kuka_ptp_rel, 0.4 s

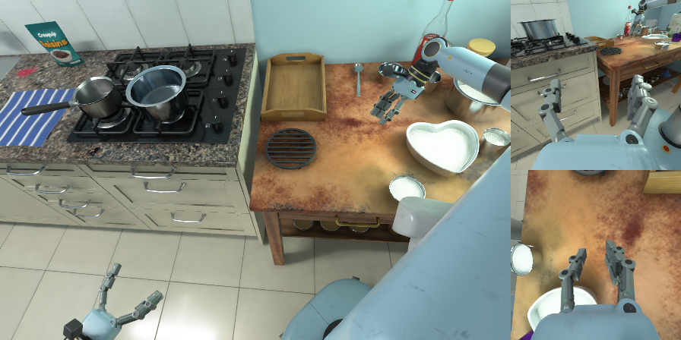R joints 6 51 72 -93 84 -70, 409 -480 89, 16 56 -82, 81 -54 -21, 34. L joints 12 36 54 -56 89 -115, 457 355 138, 36 -93 -7, -93 -35 -13, 104. Torso joints 535. Camera 118 175 792, 49 -27 -83, -63 -77 -12

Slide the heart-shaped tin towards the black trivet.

R: PTP_REL {A1 2.76, A2 4.91, A3 -19.13, A4 6.01, A5 7.80, A6 -11.99}
